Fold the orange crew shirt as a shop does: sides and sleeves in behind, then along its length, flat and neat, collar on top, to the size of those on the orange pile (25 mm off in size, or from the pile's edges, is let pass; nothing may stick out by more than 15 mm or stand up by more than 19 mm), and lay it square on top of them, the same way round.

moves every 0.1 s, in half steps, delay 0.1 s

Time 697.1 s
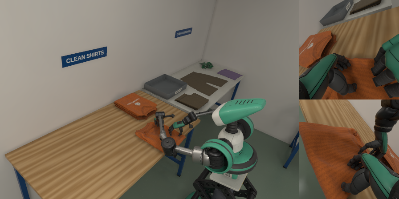C531 R592788595500600500400500507054t515514624i521583626m504583625r488583622l473585610e692737625 L564785614514599493501493400055t514487624i521417625m504417625r487417622l472415609e561740505

B500443501
B500449500
B500456500
B500464500
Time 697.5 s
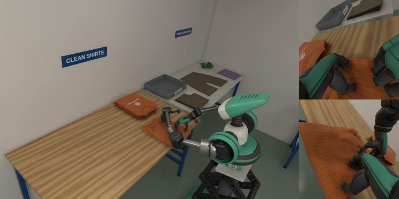C531 R606788613500600500400500507054t515514624i521583626m504583625r488583622l473585610e707737643 L578785631514599493502493400055t514487624i521417625m504417625r487417622l472415609e576740523

B500472501
B500481501
B500490500
hold
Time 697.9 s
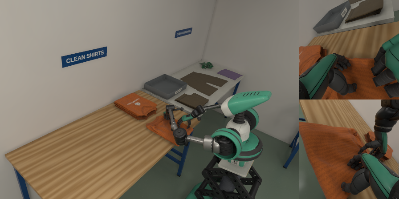C531 R612788621500600500400500507054t515514624i521583626m504583625r488583622l473585610e714737653 L584785639514599493502493400055t514487624i521417625m504417625r487417622l472415609e584740532

hold
hold
hold
R503500503 L503500505
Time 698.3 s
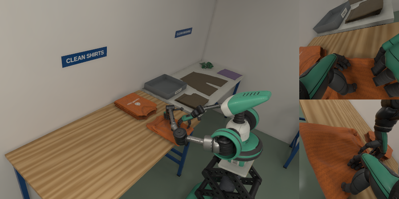C531 R612788621500600500400500507054t515513624i521583626m504582625r488583622l473585610e715737653 L584785639514599494502493400055t514487624i521417625m504417625r487417622l472415609e584740533

R505500505 L506500508
R508500508 L508498510
R510500511 L510500511
R509500513 L513500514
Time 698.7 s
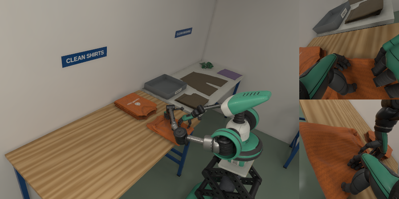C531 R613788622500600500400500507054t515513624i521583626m504583625r488583622l473585610e716736653 L585785640514599494502493400055t514487624i521417625m504418625r487417622l472415609e585740534

R511500515 L514500516
R511500515 L512498516
R511500513 L512500516
R512500511 L511500513
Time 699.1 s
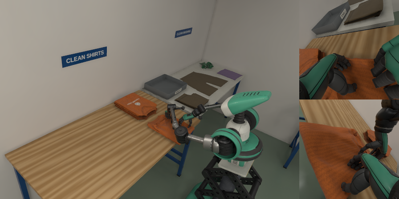C531 R615788625500600500400500507054t515513624i521583626m504583625r488583622l473585610e719736653 L587785643514599493502493400055t514487624i521417625m504418625r487417622l472415609e587740537

R510500511 L511500513
R508500510 L510498511
R506500508 L508500510
R505500505
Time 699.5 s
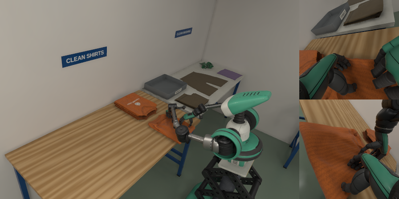C531 R617788627500600500400500507054t515513624i521583626m504583625r488583622l473585610e721735653 L590784646514599493502493400055t514487624i521417625m504418625r487417622l472415609e588740540

L501500502
hold
hold
R500490500t500497500m500501500l500501500 L500488500t501502500m500499500
R501480498t500490500i500506500m500507500r500506500l500504500 L500478500t501508500i500494500m500494500r500494500l501497500
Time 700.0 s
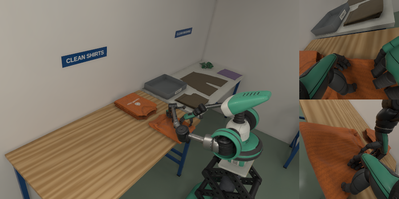C531 R617788627500600500400500507054t515513624i521583626m504583625r488583622l473585610e722735653 L590785646514599493502493400055t514487624i521417625m504418625r487417622l472415609e589739541

R501472498t500485500i500511500m500513500r500511500l500507498 L500470500t500512500i500490500m500489500r500489500l501493499
R501470498t500489500i500509500m500509500 L501472498t500510500
R500472500t500495500l500505498 L499472498l500494498
R500474500l500502500 L499474498
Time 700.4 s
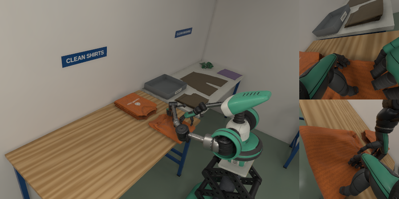C531 R617783627500600500400500507077t515500624i521592626m504593625r488593622l473591608e722733654 L590780646514599494502493400074t515498624i521408625m504408625r487407622l473409608e588737541

R502474501499500502500t500501500 L498476493502498501500
R501474502l500501500 L497476489504498501500
R505476505500502506500 L491478477508494502500
R506476510501504511500 L486478465514490504500
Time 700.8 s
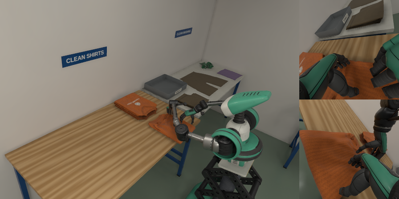C531 R617778627499600500400499507078t515500624i521593626m504594625r488594622l473594607e723732654 L589775645514599495503495400077t515499624i521407625m504407625r487406622l473405607e586736539

R509478513502506515500 L482482450519484505500e453512418
R508478517503508519500 L482482442523480508500
R510480517503508521500 L484484436525478508500
R510480519504508524500 L485486438526478511500
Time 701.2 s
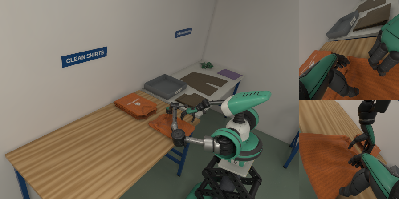C531 R618774630489599502401489511078t515500624i521593626m504594625r488594622l472595607e729730653 L585771637509599509513508401077t515499624i521407625m504407625r487406622l473405607e578738524

R506484516504508524500 L486490441526478511500
R502486515504508524500 L491492446524480510500
R500488516503508521500 L494494451522480510500
R498488516505508522500 L497496456522482512500
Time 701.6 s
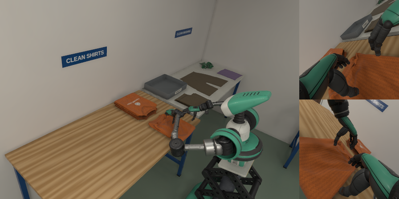C531 R619770634473596505405473516078t515500624i521593626m504594625r488594622l472595607e737729651 L582768625499596528527528408077t515499624i521407625m504407625r487406622l473405607e574743505

R495490517504508524500 L498498458522482512500
R494492517506506524500 L500498459519482513500
R493494519507506522500 L502498461519482513500
R491494518507506522500 L504500462519482513500
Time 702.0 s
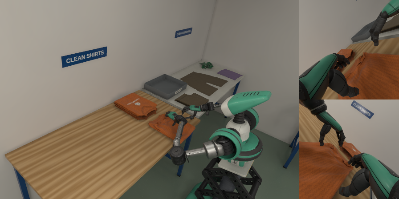C531 R617768637458590509412457519078t515500624i521593626m504594625r488594622l472595607e742728649 L581767617486590542536544418077t515499624i521407625m504407625r487406622l473405607e576748493

R489494518505506522500 L505500464517482513500
R487494517507506522500 L505500466517484513500
R487496517507506522500 L506500470517484515500
R488498515507506522500 L506502470515484514500e516520477
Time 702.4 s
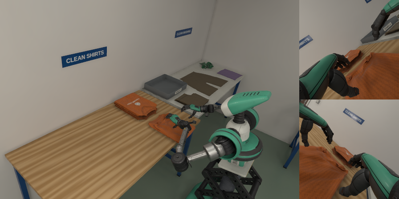C531 R615766641445582515420443521078t515500624i521593626m504594625r488594622l472595607e743730648 L581766610473581551541558430077t515499624i521407625m504407625r487406622l473405607e579754486

R488498515507506522500 L507502473515484514500e515520481
R486500515507506520500 L507502475515486512500
R491500510505504514500 L506502483510490509500
hold
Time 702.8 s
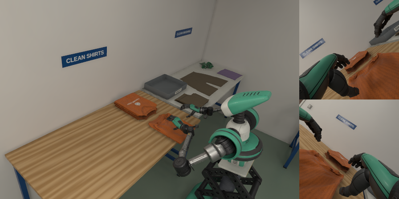C531 R612765644434573520431431521078t515500624i521593626m504594625r488594622l472595607e742734648 L582766604460572556542569442077t515499624i521407625m504407625r487406622l473405607e583758481

hold
hold
hold
L500500500 B499500500
B492504497
